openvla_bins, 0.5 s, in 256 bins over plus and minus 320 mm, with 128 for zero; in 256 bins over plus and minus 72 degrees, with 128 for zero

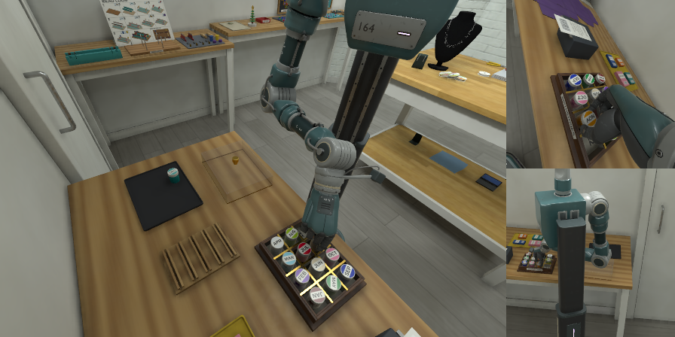R 168 180 594, -3 72 69, -25 67 -70, 17, tips 15 24 124, 15 66 125, 6 45 63, -10 42 56, -22 42 51. Base. Camera 586, 4 -72 -69

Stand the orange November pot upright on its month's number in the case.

128 129 128 128 128 128 4 128 127 128 128 129 128 128 128 128 128 128 128 128 128 128 128 128 128
